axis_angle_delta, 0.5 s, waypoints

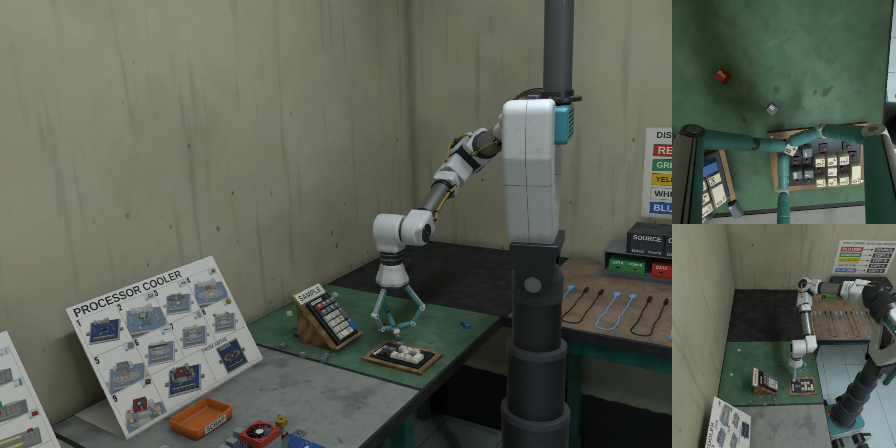R 384 -180 29, 0 0 -100, -68 73 0, 10, tips 0 -4 166, 13 6 168, -14 7 167. Base. Camera -156 1266 724, 42 -88 -24, -91 -42 -6

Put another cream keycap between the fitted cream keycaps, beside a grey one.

position: -2.3 6.1 -0.3; rotation: 0.00 0.00 1.00 29.3; gripper: 0.0; thumb: 0.0 0.0 0.0; index: -0.3 0.0 -0.1; middle: 0.3 -0.1 -0.1
